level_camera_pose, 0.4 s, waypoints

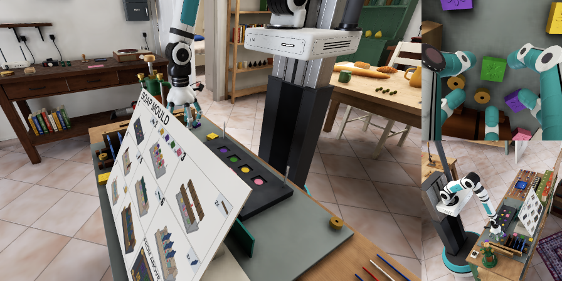R -105 366 732, 0 100 0, -13 0 -99, 66, tips 0 -41 147, 39 -13 147, 24 33 147, -24 33 147, -39 -13 146. Base. Camera 441, 0 52 86, 100 0 0
R474592433500600500487500401066t500500500i500500500m500500500r500500500l500500500 B500500500

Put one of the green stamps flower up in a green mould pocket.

R474594433500600500487500401054t500508500i493503500m496494500r504494500l507502500
